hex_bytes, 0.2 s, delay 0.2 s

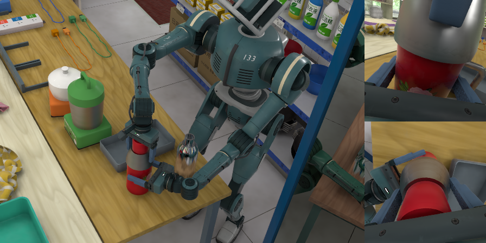R -30 1201 1141, 0 100 0, -83 -1 55, 86. L -36 1292 1143, -89 9 44, 45 0 89, 89. Base. Camera 1384, 7 67 74, 100 -10 0

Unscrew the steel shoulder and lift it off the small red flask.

8067FD8017F5806D2310E800800800800800800443800800800
